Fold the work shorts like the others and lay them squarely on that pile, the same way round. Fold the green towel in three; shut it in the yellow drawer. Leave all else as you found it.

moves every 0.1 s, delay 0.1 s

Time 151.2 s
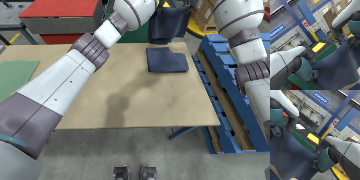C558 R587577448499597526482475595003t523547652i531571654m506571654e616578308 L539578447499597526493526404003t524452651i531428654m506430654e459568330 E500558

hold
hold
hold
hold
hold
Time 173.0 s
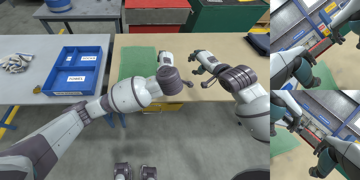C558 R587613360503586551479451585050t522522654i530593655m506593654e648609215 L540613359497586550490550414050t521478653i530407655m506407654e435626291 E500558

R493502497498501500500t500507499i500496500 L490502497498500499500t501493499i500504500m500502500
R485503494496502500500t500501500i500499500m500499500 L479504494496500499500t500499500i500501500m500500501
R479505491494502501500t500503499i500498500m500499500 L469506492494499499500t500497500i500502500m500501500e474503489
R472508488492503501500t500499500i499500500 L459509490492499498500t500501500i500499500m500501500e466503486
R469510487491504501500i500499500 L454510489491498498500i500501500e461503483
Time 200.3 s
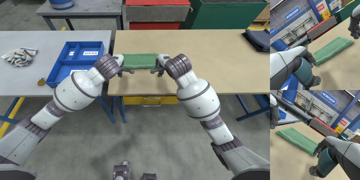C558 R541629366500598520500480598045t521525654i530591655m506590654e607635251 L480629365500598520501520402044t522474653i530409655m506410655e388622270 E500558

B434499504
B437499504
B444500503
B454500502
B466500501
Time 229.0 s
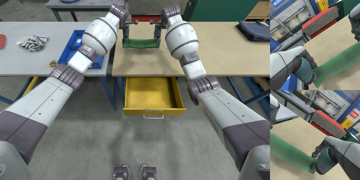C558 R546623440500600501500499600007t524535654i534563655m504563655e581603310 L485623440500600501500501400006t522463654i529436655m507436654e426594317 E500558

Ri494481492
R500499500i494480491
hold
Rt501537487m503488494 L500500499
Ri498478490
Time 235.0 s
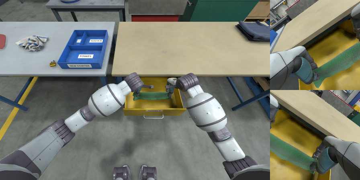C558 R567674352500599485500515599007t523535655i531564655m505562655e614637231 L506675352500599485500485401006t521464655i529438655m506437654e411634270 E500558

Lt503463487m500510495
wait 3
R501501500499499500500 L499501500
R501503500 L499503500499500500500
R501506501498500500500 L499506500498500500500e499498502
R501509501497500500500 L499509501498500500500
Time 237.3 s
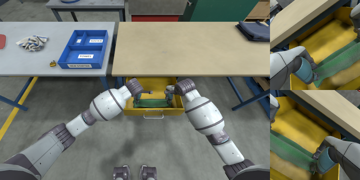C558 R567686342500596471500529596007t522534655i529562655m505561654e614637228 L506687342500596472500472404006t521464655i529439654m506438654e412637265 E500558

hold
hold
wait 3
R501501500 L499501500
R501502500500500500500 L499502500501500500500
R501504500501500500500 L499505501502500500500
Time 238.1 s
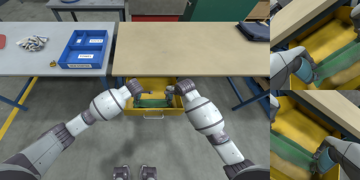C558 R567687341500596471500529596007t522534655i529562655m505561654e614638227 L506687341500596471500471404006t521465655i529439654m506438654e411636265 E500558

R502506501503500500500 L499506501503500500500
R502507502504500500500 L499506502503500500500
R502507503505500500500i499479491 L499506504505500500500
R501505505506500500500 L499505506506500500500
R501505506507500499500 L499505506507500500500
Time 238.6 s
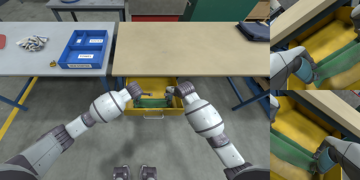C558 R567689343500598478500522598007t522534655i530562655m505561655e613638224 L506690343500598478500478402006t521464655i529438655m506438654e411637263 E500558

R501505506508500499500 L499504506508500500500
R501505505509500500500 L499505506509500501500
R502505505509500500500t502539487 L499505506509500501500
R502505504508500500500 L499505505509500500500
R501505503507500500500 L498504503507500500500
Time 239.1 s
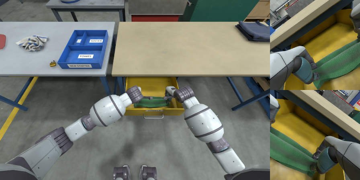C558 R567691347500600492500508600007t522535655i530563655m505562655e612639219 L506692347500600492500492400005t521464655i529438655m506438654e410638260 E500558

R501503502505500500500 L498503502505500500500
hold
hold
hold
Rt502538487i498479491m502489494 Li499520491m501509495
R501502499t501524493i499493497m501501498 L499501500t502478493i500504498m500497499
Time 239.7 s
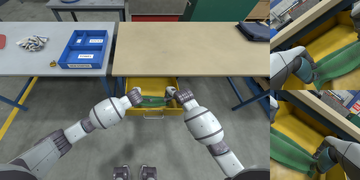C558 R567692347499600496500504600007t522535655i530563655m505563655e612639217 L506693347500600496500496400005t521464655i529438655m506438654e409638259 E500558

R501502498t499496499i499519502m500521501 L499502499t500504498i501478503m500478501
R501503498t498477499i500538500m499535501 Lt500523499i500465501m500464502
Rt499473499i499539498m500537499 Lt500529499i499463498m501470500
Rt499474498i499529496 Lt500526500i499471496
Rt500484497i499511498m500510498 Lt500510499i500487498m500489498
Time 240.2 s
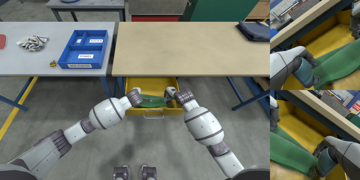C558 R567692347500600496500504600064t522515654i530600655m506599656e612639216 L506693347500600496500496400061t522484653i530402655m506404656e409638258 E500558

Rt500497499i500502500m500502499 Lt500501500i500497500
Rt500503500i500498501 Li500502501
Rt500506501 Lm500499500
Ri500499500
hold
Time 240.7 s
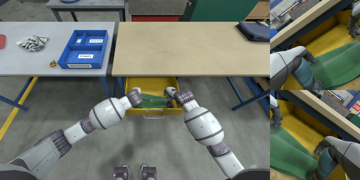C558 R567692347500600496500504600074t521510653i529604655m506604654e612639216 L506693347500600496500496400073t522489653i530395655m506396654e409638258 E500558

hold
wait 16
R500497500
R500495500498500500500
R499491499497500500500
R498489497496500500500
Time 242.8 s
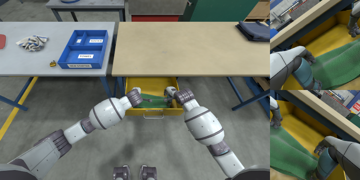C558 R567690347500600494500506600073t521511653i530604654m506604654e612639217 L506693347500600496500496400072t522489653i530396655m506396654e409638258 E500558

R498491494495500500500
R498493491495500500500
R498496489495500500500
R498498488496500500500
R499503490e505498497
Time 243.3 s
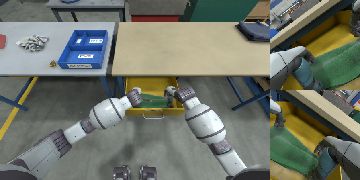C558 R566687342500599487500513599073t521511653i530604654m506604654e614638218 L506693347500600496500496400072t522489653i530396655m506396654e409638258 E500558

R500507493e503498496
R500509497
R500508499
hold
hold
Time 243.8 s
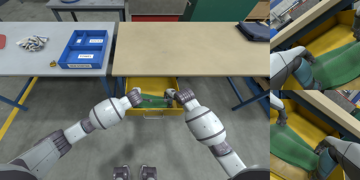C558 R566691340500599486500514599073t521511653i530604654m506604654e614638216 L506693347500600496500496400072t522489653i530396655m506396654e409638258 E500558

L500500500
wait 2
R500502500
R500504500
R500505500
R500503500
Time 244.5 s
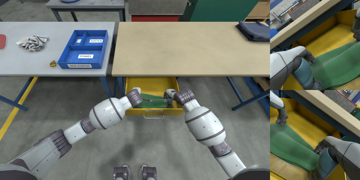C558 R566692340500599486500514599073t521511653i530604654m506604654e614638216 L506693347500600496500496400072t522489653i530396655m506396654e409638258 E500558

R500502500
hold
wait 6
R500502500
R500504500
hold
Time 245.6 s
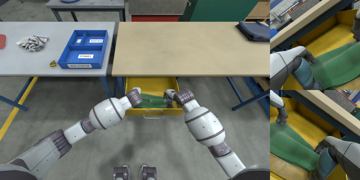C558 R566693340500599486500514599072t521511653i530604654m506604654e614638216 L506693347500600496500496400072t522489653i530396655m506396654e409638258 E500558

Rm500500501
hold
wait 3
R500501501
R500501503
R500501505
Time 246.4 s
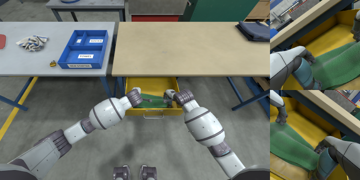C558 R566693340500599487500513599072t521511653i530604654m506603655e613638216 L506693347500600497500497400072t522489653i530396655m506396654e409638259 E500558

R500501507i501501501m500501500
R500501509
R500501510
R500501511m500502500
R500501511
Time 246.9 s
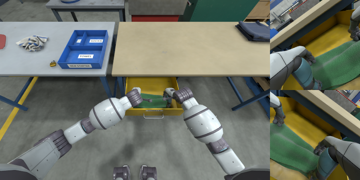C558 R566693345500599486500514599072t521511653i530604655m506603655e612639220 L506693347500600497500497400072t522489653i530396655m506396654e409638259 E500558

R500501510i500501499
R500501510
R501501511i500502499
R501501511m500502500
R500501510
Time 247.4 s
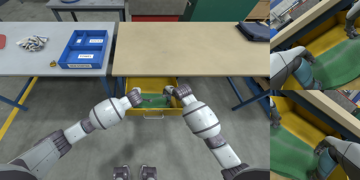C558 R566693350500599486500514599072t521511653i530604654m506604654e611639225 L506693347500600497500497400072t522489653i530396655m506396654e409638259 E500558

R499501508
R500501506
R500501504
hold
Ri500501501
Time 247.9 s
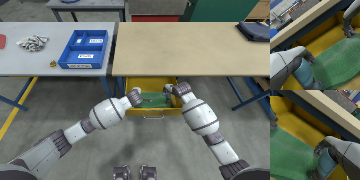C558 R566693352500599486500514599073t521511653i530604655m506605654e610639227 L506693347500600497500497400072t522489653i530396655m506396654e409638259 E500558

hold
Ri499501501
hold
R500501500501500500500
R500502499503500500500m500501500
R500503498504500500500i500501499
R500503498505500500500
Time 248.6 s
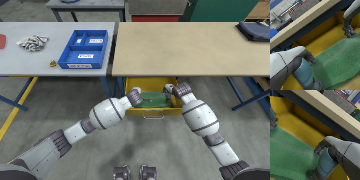C558 R566693352500599490500510599073t521511653i529604655m506605654e610640225 L506693347500600496500496400072t522489653i530396655m506396654e409638258 E500558

R500503498506500500500
R500503498506500500500
R500503498504500500500i501501500m500500501
R500501499502500500500i501500500
R500501500
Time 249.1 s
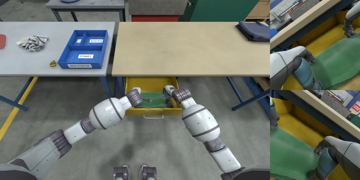C558 R566694352500600498500502600073t521511653i530605654m506605655e610640220 L506693347500600497500497400072t522489653i530396655m506396654e409638259 E500558

Rm500499500
hold
Rt500498500i500502500m500501500
R500501498t500494500i500506500m500506500
R500501497t500490500i500511500m500511500
R500501497t500485500i500515500m500515500
R500501497t500485499i500515499m500515499
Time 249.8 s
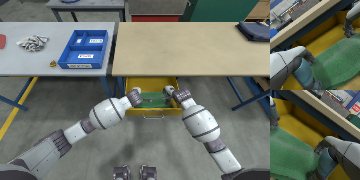C558 R566694351500600498500502600086t521505653i530612654m506611655e610640219 L506693347500600496500496400072t522489653i530396655m506396654e409638259 E500558

R500501497t500488499i500511499m500512499
R500501497t500496499i499506499m500508499
R501501497t500506501i499496501m500498501
R501501497t500517502i500487502m500491501
R500501497t501527502i500480502m500487501
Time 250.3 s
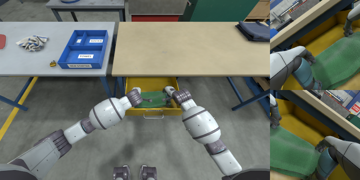C558 R566694350500600498500502600107t521496653i530622654m506623654e610640218 L506693347500600496500496400072t522489653i530396655m506396654e409638258 E500558

R500501496t501528501i500480502m500488500
Rt501517500i500487500m500491500
Rt500505499i500493499m500493500
Rt500501498i500493498m500491500
Ri500494499m500490500
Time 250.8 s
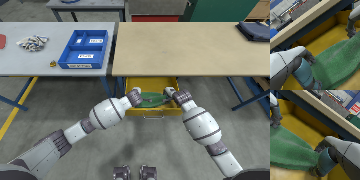C558 R566694349500600498500502600061t523523654i530601655m506607654e611640217 L506693347500600496500496400072t522489653i530396655m506396654e409638258 E500558

Rt499500499
Ri500497500m500494500
Ri500498500
Rt500499500m500497500
hold
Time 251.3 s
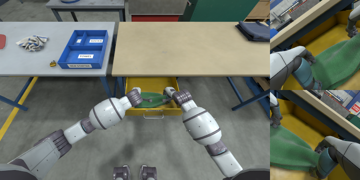C558 R566694349500600498500502600053t522523653i530596655m506596654e611640217 L506693347500600496500496400072t522489653i530396655m506396654e409638258 E500558

R500501499501500500500t500499500i500499500
R500502498503500500500
R500502498504500500500
hold
R499501500
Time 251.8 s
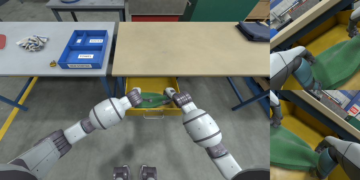C558 R566695348500600502500498600053t522522653i530595655m506596654e610640214 L506693347500600496500496400072t522489653i530396655m506396654e409638259 E500558

hold
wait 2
Rt500496501i500503501m500503501
R500501500t499484502i500516502m500515502
Rt500474501i500529500m500527501
Rt501473499i500530498m500528501
